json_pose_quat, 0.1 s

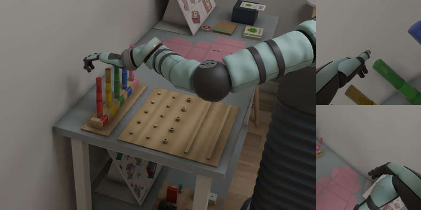R 416 -157 425, 0 0 -100, 100 0 0, 81, tips 13 -10 103, 18 89 104, 3 90 105. L 655 339 128, 45 14 -88, -84 -27 -47, 0, tips 54 -80 67, 19 -68 88, 4 -71 93. Base. Camera -19 1213 765, 39 -73 -56, -87 -50 5
{"right": {"position": [0.416, -0.157, 0.425], "rotation": [0.001, 0.707, 0.708, 0.001], "gripper": 0.081, "thumb": [0.013, -0.010, 0.103], "index": [0.018, 0.089, 0.104], "middle": [0.003, 0.090, 0.105]}, "left": {"position": [0.655, 0.339, 0.128], "rotation": [0.196, -0.784, 0.571, -0.144], "gripper": 0.000, "thumb": [0.054, -0.080, 0.067], "index": [0.019, -0.068, 0.088], "middle": [0.004, -0.071, 0.093]}, "base": [0.000, 0.000, 0.000]}

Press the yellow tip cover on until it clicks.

{"right": {"position": [0.419, -0.156, 0.423], "rotation": [-0.001, 0.707, 0.708, -0.001]}, "left": {"position": [0.656, 0.344, 0.109], "rotation": [0.197, -0.784, 0.571, -0.143], "index": [0.019, -0.067, 0.088]}}
